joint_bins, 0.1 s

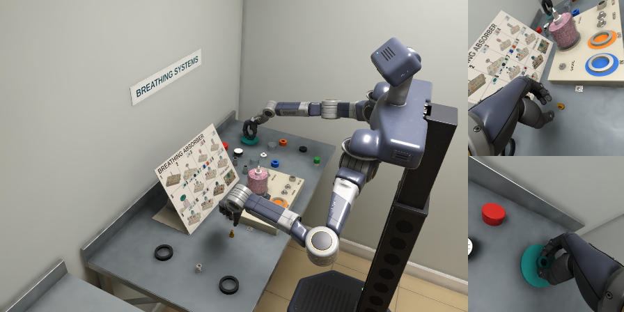R joints 34 67 -79 34 50 -43 30, 705 -381 856, 0 0 -100, 94 -34 0, 21, tips 16 28 124, 24 65 125, 7 64 125, -10 40 61, -21 40 55. L joints 81 65 -89 91 91 -63 -46, 462 316 928, 0 0 -100, -64 77 0, 20, tips 15 -30 124, 24 -64 125, 6 -64 125, -10 -40 66, -21 -39 59. Torso joints 628. Base. Camera 23 1275 1928, 35 -75 -56, -90 -44 3

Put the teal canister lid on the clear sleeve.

136 129 123 149 125 120 135 16 128 128 128 128 128 128 128 128 128 128 128 128 128 128 127 128 128 128 128 128 128 128 52 128 128 128 128 128 128 128 128 128 128 128 128 128 128 128 128 128 128 128
